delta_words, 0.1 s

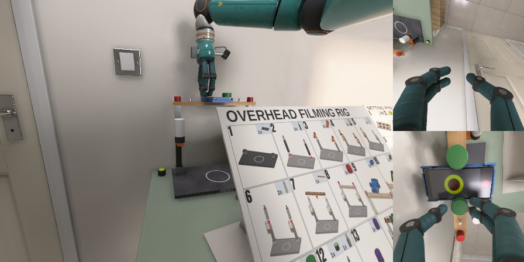R 27 -45 510, 0 100 8, 23 8 -97, 40, tips 0 -29 145, 12 28 146, -12 28 146. L -336 -263 236, -15 91 40, -93 0 -36, 28, tips 0 23 145, 12 -22 147, -12 -22 147. Base. Head -46 11. Camera 269, 0 18 98, 100 0 0

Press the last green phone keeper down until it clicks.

R up 5 open 1t500500500i500500500m500500500 L close 1t500500500i500500500m500500500 B500500500 E501500
